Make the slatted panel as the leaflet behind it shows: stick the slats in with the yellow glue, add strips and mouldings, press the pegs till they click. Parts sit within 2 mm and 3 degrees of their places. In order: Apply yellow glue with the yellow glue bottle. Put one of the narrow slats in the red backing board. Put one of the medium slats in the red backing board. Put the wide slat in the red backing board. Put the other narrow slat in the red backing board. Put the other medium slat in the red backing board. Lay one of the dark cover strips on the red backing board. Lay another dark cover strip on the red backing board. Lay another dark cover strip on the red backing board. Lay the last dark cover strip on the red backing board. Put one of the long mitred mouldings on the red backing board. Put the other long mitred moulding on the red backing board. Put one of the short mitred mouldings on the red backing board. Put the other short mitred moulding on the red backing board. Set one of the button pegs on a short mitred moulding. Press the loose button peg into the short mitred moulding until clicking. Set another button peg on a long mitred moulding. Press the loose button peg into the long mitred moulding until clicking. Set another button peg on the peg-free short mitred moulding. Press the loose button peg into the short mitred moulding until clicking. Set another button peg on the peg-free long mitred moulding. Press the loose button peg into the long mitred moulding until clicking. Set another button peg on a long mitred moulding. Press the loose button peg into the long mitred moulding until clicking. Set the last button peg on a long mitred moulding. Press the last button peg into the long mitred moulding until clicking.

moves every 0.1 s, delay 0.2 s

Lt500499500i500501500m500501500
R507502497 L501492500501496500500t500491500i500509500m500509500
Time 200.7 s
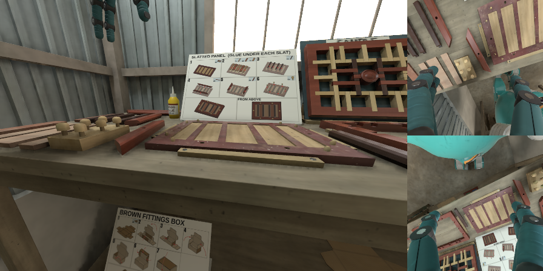C516 R521440277500600501417500557126t500425646i512574647m488574647e582409244 L461467330500600499583499444126t500575645i512426647m488426647e396423295 E534516

R517506492500500499500 L501481501501488500500t500488500i500512500m500512500
R533511485501500498500 L505467505502477500500t500489500i500511500m500511500
R547515478502500496500 L509456512504466499500t500492500i500511500m500511500e522475492
R555517474502500495500 L515456519505460498500t500494500i500511500m500511500e526479501
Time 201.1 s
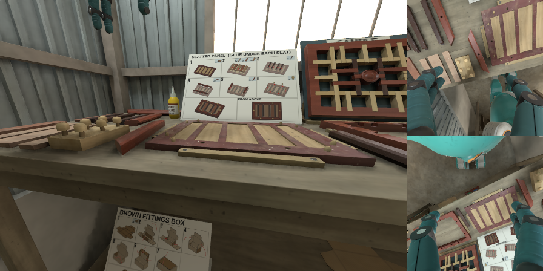C516 R528443273502600501417501556126t500425646i512574647m488574647e589411241 L462459331501600501592500460109t500563646i512438647m488438647e400418292 E534516

R556518474502500495500 L518464526505458497500t500494500i500511500m500511500e529484509
R555519475502500495500e541517459 L520475530505457497500t500494500i500511500m500511500e530488514
R555519475502500494500e537518456 L522483532505457496500t500493500i500511500m500511500e530493517
R555519474502500493500e533520453 L522486532505458495500t500492500i500504500m500504500e529496518
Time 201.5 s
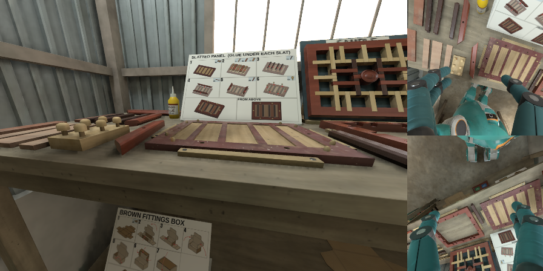C516 R552451262509599505418504557126t500425646i512574647m488574647e608418225 L469443341501600508598498521087t500556646i512451647m488451647e412410295 E534516

R556519474503500493500 L521487532505458494500t500492500i500504500m500504500e530496515
R556518474503500494500 L514485522505458493500t500491500e521496508
R555518474502500494500 L502480505505459492500t500499500i500504500m500504500e507495497
R555518474502500493500 L489480488505459492500t500489499i500513499m500513499e489495487
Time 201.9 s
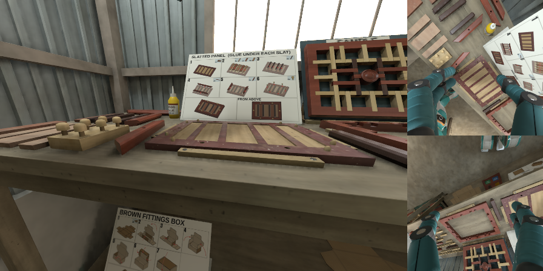C516 R576459251518598510418509557126t500425646i512574647m488574647e621428202 L477437354501599515566488574071t500546646i512457647m488457647e424408300 E534516

R555518474503500493500 L480487475505458491500t500498500i500501500m500501500
R553518475502500494500 L478500470504458491500t500495499i500502499m500502499
R550517476502500495500 L478514471504458490500t500502500i500494500m500494500
R543514481502500496500 L482527477504458489500i500496500m500496500
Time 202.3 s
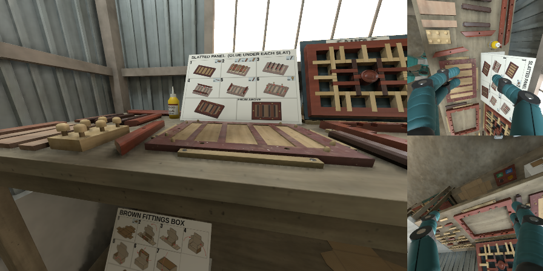C516 R600467240526596513419514557126t500425646i512574647m488574647e623438175 L470432346502597523510477597061t500540646i512463647m488463647e414408294 E534516

R533511485501500497500 L487537483504458488500
R523508490 L491543489503460488500
R515504494501500499500 L494546493502462488500
R508502497 L496542495502468489500
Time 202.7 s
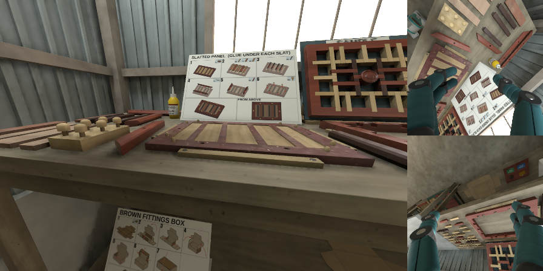C516 R615472233530594514420517558126t500425646i512574647m488574647e618443158 L465447338503595530449475583065t500542646i512459647m488459647e400417291 E534516

R504501499500500499500 L497534497502476492500e488512498
L499524499501485495500e493511503
L500516500500491497500e495510506
R500500500 L500509500500495498500e497506505
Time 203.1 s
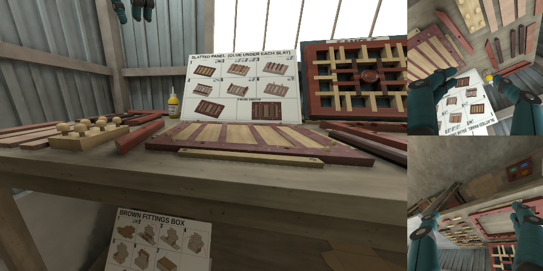C516 R617473232531594515420517558126t500425646i512574647m488574647e617443156 L464462336502594534420481558066t500542646i512459647m488459647e394423290 E534516

L500504500500497499500
hold
L500501500
hold
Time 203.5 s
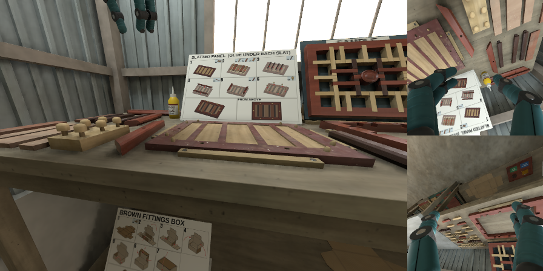C516 R617473232531594515420517558126t500425646i512574647m488574647e616443155 L464464336502594534417483553066t500542646i512459647m488459647e393424292 E534516

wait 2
B501499505
B505495517
B511490533
B516485548
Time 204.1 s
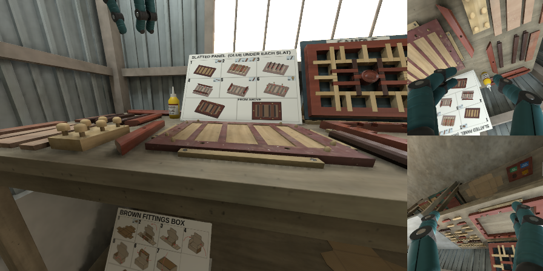C516 R617473232531594515420517558126t500425646i512574647m488574647e618443157 L464464336502594534417483553066t500542646i512459647m488459647e393424291 E534516

B519482560
B521480567
B522479570
B522480568
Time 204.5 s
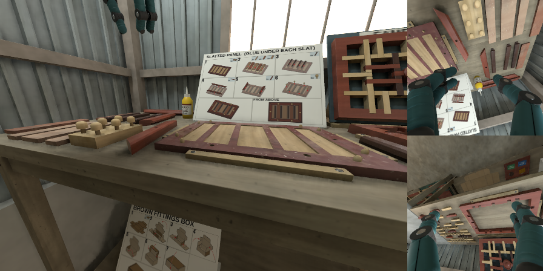C516 R617473232531594515420517558126t500425646i512574647m488574647e619443159 L464464336502594534417483553066t500542646i512459647m488459647e392424289 E534516

B520483560
B516486550
B511489536
B505494520
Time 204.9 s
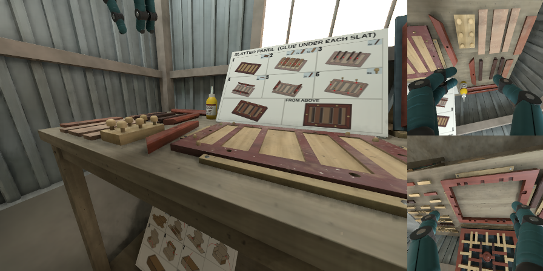C516 R617473232531594515420517558126t500425646i512574647m488574647e618443158 L464464336502594534417483553066t500542646i512459647m488459647e392424290 E534516

hold
hold
hold
hold
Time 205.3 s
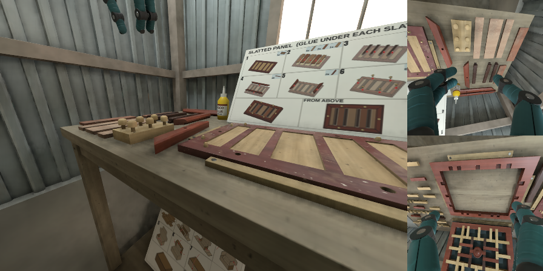C516 R617473232531594515420517558126t500425646i512574647m488574647e616443155 L464464336502594534417483553066t500542646i512459647m488459647e393424292 E534516

hold
E492500
E469501
E442503
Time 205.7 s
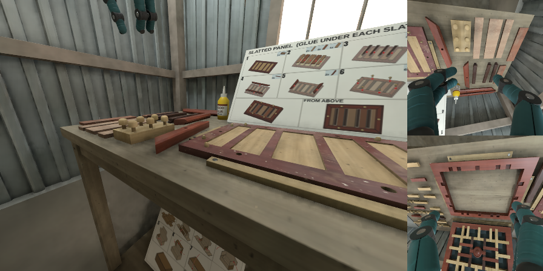C516 R617473232531594515420517558126t500425646i512574647m488574647e616443155 L464464336502594534417483553066t500542646i512459647m488459647e393424291 E534516

E426504
E432503
E455502
hold
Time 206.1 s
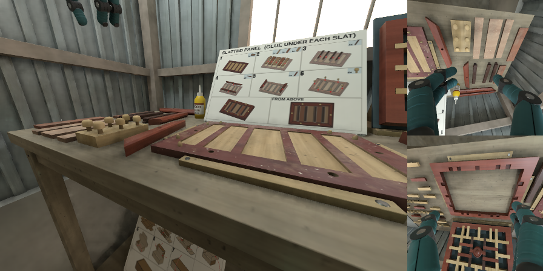C517 R613473258527594521409517538126t500425646i512574647m488574647e630443184 L440464325495594533407483533066t500542646i512459647m488459647e381424265 E521517

hold
hold
hold
hold
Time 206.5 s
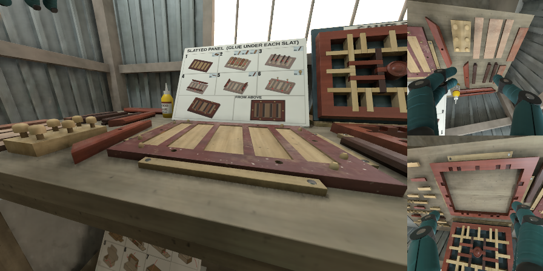C517 R609473271524594524405517527126t500425646i512574647m488574647e634443199 L429464317491594533404483522066t500542646i512459647m488459647e378424251 E514517

hold
L504505511
L509510524500501500500
L513516534500505501500
L515518539501510501500e515490523
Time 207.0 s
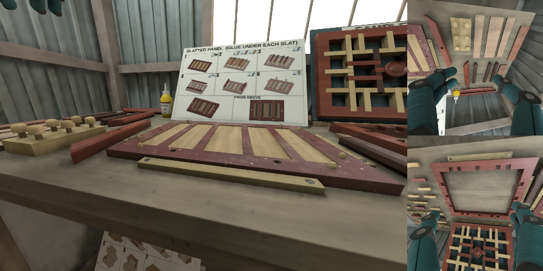C517 R609473271524594524405517527126t500425646i512574647m488574647e634443199 L431466322491594533404483523066t500542646i512459647m488459647e379424257 E514517

L515517537503521502500e509497519
L512513531506534505500e496515518
L509512526507541506500e486530517
L507511524509543507500
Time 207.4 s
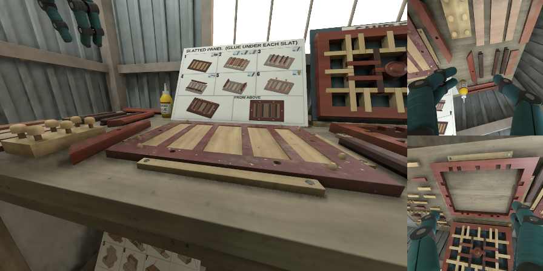C517 R609473271524594524405517527126t500425646i512574647m488574647e634443199 L436473337498593538416478549066t500542646i512459647m488459647e381425266 E514517

L508510522511543509500e482545519
L508510520513542511500e484557524
L507511520514541512500e487562523
L506511519515540512500e492555516
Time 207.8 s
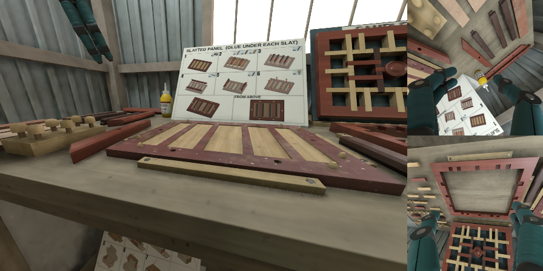C517 R609473271524594524405517527126t500425646i512574647m488574647e634443199 L440478347514587548464459584066t500542646i512459647m488459647e374444274 E514517

L506511518517539513500
L506511517519538514500
L506511517520537515500
L506512517522536516500
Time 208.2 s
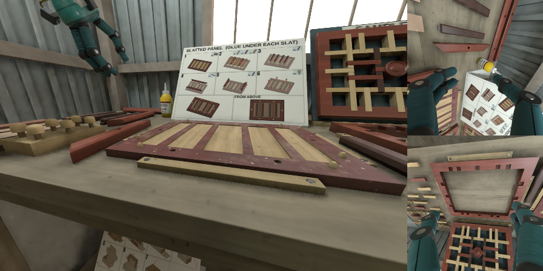C517 R609472271524594524405517527126t500425646i512574647m488574647e634443199 L443482355529577556522437575066t500542646i512459647m488459647e372465279 E514517

L506512517524535516500
L506513517525533517500
L506513517526531518500
L507514517528531518500
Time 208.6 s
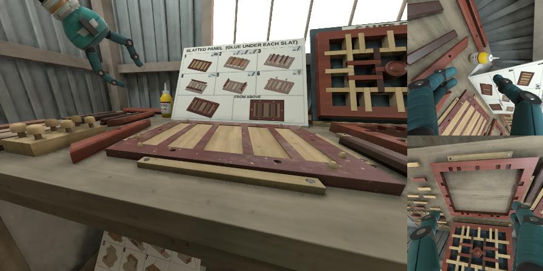C517 R609472271524594524405517527126t500425646i512574647m488574647e634443199 L446487362543565562566430528066t500542646i512459647m488459647e371478278 E514517

L507516516529529518500
L507517516530527518500
L507519516531525519500
L507521516530523518500
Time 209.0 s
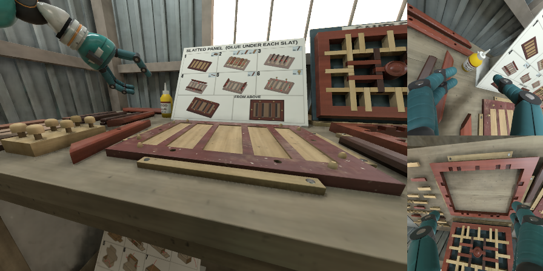C517 R609472271524594524405517527126t500425646i512574647m488574647e634443199 L450493369556551566581451469066t500542646i512459647m488459647e372488277 E514517

L507520513527518515500
L506517509522513512500
L504513506515509509500
L502509504509506505500
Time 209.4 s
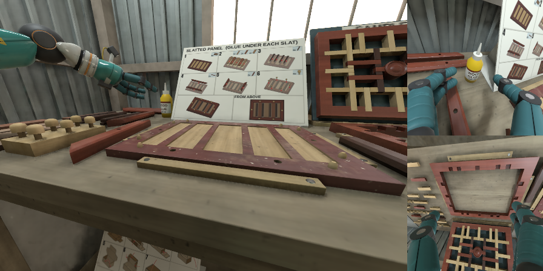C517 R609472271524594524405517527126t500425646i512574647m488574647e634443199 L453501375564538567575489435066t500542646i512459647m488459647e374496276 E514517

L501505502506503503500
L501503500
L501501500
hold
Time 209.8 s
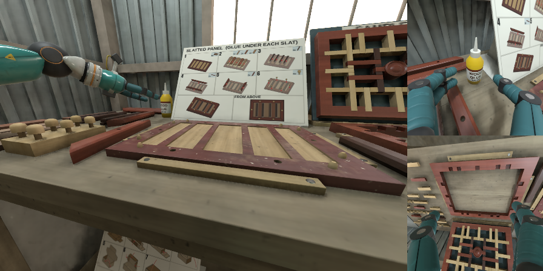C517 R609472271524594524405517527126t500425646i512574647m488574647e634443199 L454504376566534567572500430066t500542646i512459647m488459647e375499276 E514517

hold
L501501501
L508507508
L515513516
L520515522
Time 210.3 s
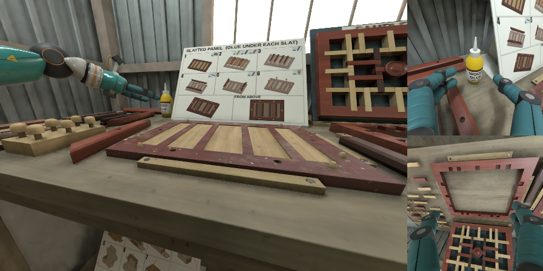C517 R609472271524594524405517527126t500425646i512574647m488574647e634443199 L455505378566534567571500430066t500542646i512459647m488459647e376500277 E514517

L522515523
L517511518
L510506512
L505503506
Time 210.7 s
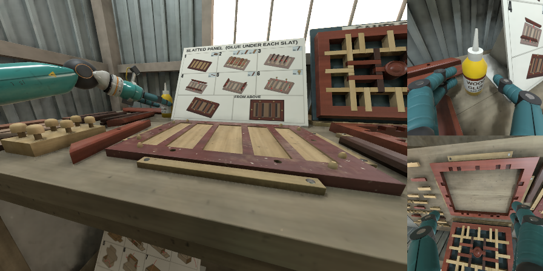C517 R609472271524594524405517527126t500425646i512574647m488574647e634443199 L464511386566534567571500430066t500542646i512459647m488459647e384504286 E514517

L503502502
L501501501
hold
hold
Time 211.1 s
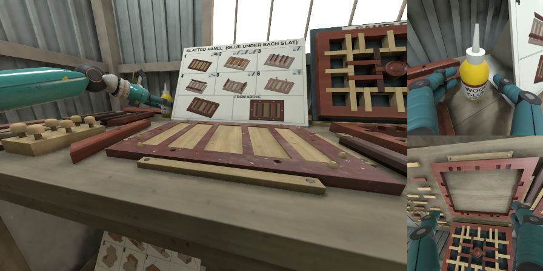C517 R609472271524594524405517527126t500425646i512574647m488574647e634443199 L465512388566534567571500430066t500542646i512459647m488459647e386505287 E514517

Lt500496500i500504500m500504500
Lt500495500i500505500m500505500
Lt500495500i500505500m500505500
Lt500495500i500505500m500505500
Lt500495500i500505500m500505500
Lt500495500i500505500m500505500
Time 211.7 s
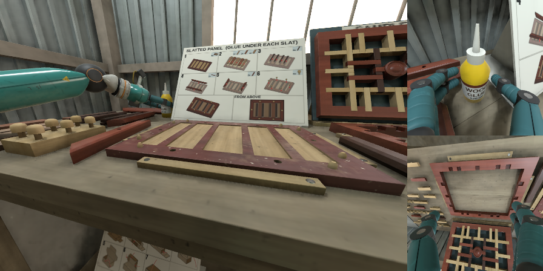C517 R609472271524594524405517527126t500425646i512574647m488574647e634443199 L465512388566534567571500430056t500537646i512464647m488464647e386505287 E514517

Lt500495500i500505500m500505500
Lt500494500i500505500m500505500
Lt500494500i500505500m500505500
Lt500499500i500505500m500501500
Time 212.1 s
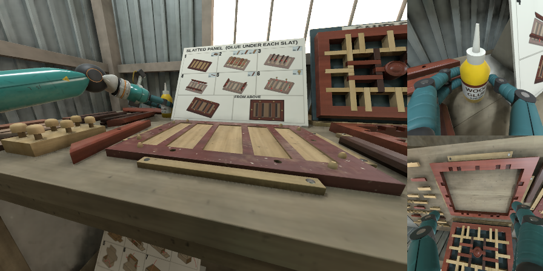C517 R609472271524594524405517527126t500425646i512574647m488574647e634443199 L465512388566534567571500430045t500531646i512469647m488469647e386505287 E514517

Lt500496498i500502499m500503499
Lt500492498i500505499m500506499
Lt500488497i500507498m500508498
Lt500489497
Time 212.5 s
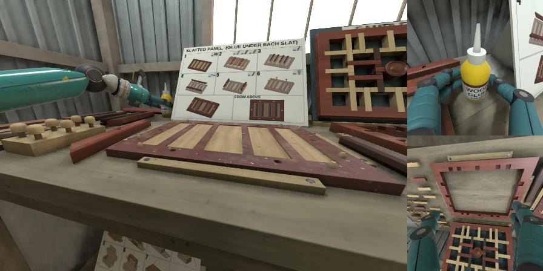C517 R609472271524594524405517527126t500425646i512574647m488574647e634443199 L465512388566534567571500430040t500528645i512471647m488471647e386505287 E514517

Li500508498m500508498
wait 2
L500488499
L498475495497500497500
L492466479488499490500
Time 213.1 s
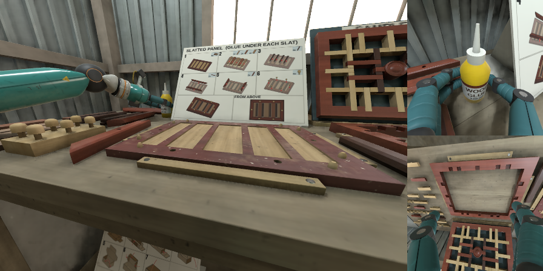C517 R609472271524594524405517527126t500425646i512574647m488574647e634443199 L465510388566535567571499430040t500528645i512472646m488471646e386505288 E514517

L486467462478499483500
L482475451471498479500e475487472
L480485447466497477500
L481493447463496477500
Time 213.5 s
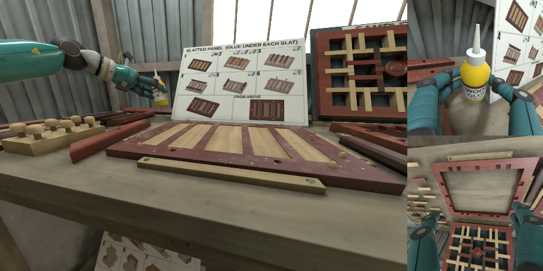C517 R609472271524594524405517527126t500425646i512574647m488574647e634443199 L460498374572538558569465437039t500528645i512472646m488471646e378498281 E514517

L483496448462496479500
L488497449461496481500
L493498450461496482500
L501498452460495484500
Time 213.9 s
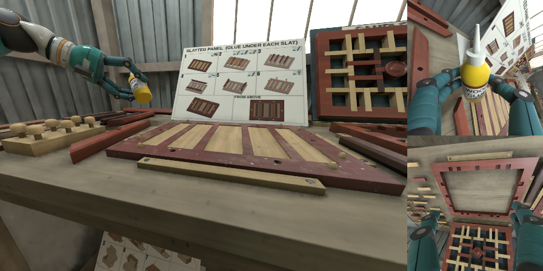C517 R609473271524594524405517527126t500425646i512574647m488574647e634443199 L452495351581542541554420474039t500528645i512472646m488471646e370496267 E514517

L509498453458495486500
L518498456458495489500
L525498459458495491500
L533498463457494493500
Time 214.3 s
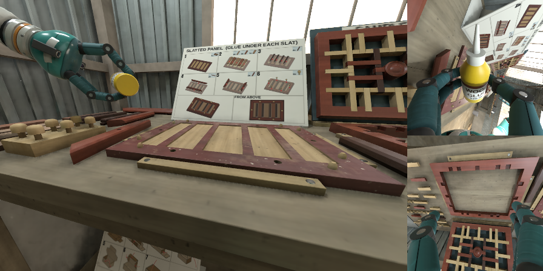C517 R609473271524594524405517527126t500425646i512574647m488574647e634443199 L456494331587543522536412530039t500528645i512472646m488471646e366491259 E514517

L539498467457494495500
L544499469458494497500
L546499471460494498500
L536500479470496500500e509459525
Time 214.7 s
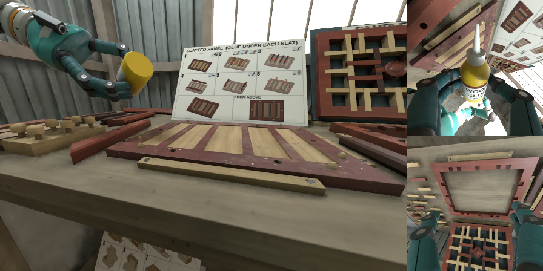C517 R609473271524594524405517527126t500425646i512574647m488574647e634443199 L472494316590544502525445580039t500528645i512472646m488471646e365478265 E514517

L523500486481497501500e509465517
L518501489486498500500e508472513
L517501490488498500500
L516501491488498501500
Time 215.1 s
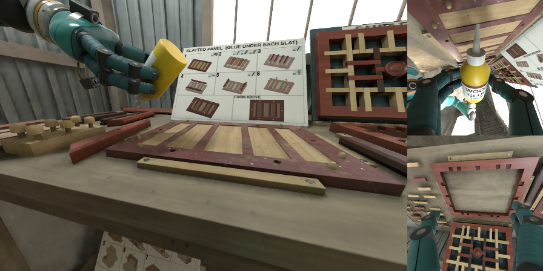C517 R609473271524594524405517527126t500425646i512574647m488574647e634443199 L484494308590543491521477595039t500528645i512472646m488471646e369462273 E514517

L517504491487498501500e507505516
L519508489487498501500e507524519
L515509491491499501500
L507509496495499501500
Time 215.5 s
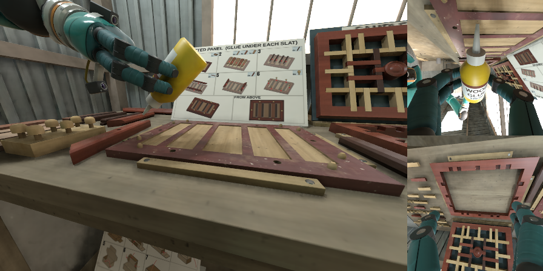C517 R609473271524594524405517527126t500425646i512574647m488574647e634443199 L492496303589542485519496598040t500528645i512472646m488471646e373463280 E514517

L502507499
L500503500
L500501500
hold
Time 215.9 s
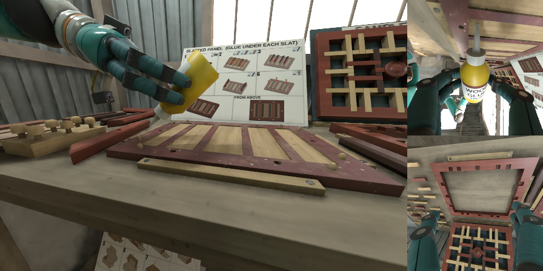C517 R609473271524594524405517527126t500425646i512574647m488574647e634443199 L494499302589542483518500598040t500528645i512472646m488471646e373467282 E514517

hold
L498511501
L496522503
L497520504
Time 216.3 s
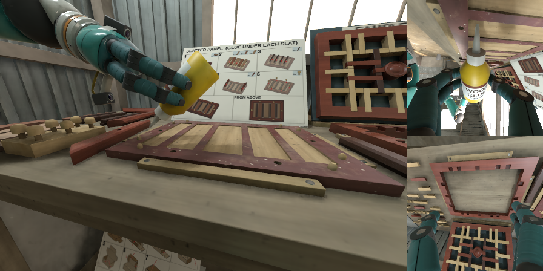C517 R609473271524594524405517527126t500425646i512574647m488574647e634443199 L494501302589542484518500598040t500528645i512472646m488471646e373468282 E514517

L500511506
L504505518
L508501532
L510500541
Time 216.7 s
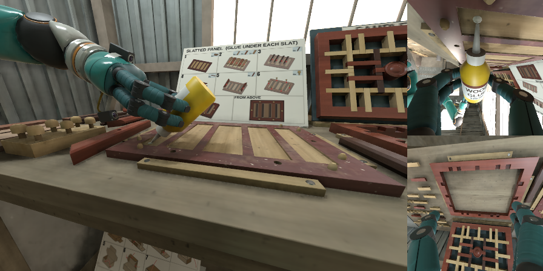C517 R609473271524594524405517527126t500425646i512574647m488574647e634443199 L494507306589542484518500598039t500528645i512472646m488471646e374474284 E514517

L511500544
L511500545
L511500545
L510500543
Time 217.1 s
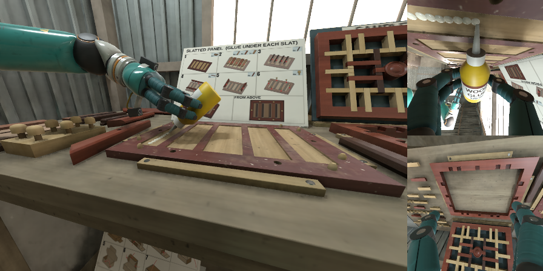C517 R609473271524594524405517527126t500425646i512574647m488574647e634443199 L499507324589542483519500598039t500528645i512472646m488471646e383483294 E514517

L510499537
L513492523
L516487508
L522489498
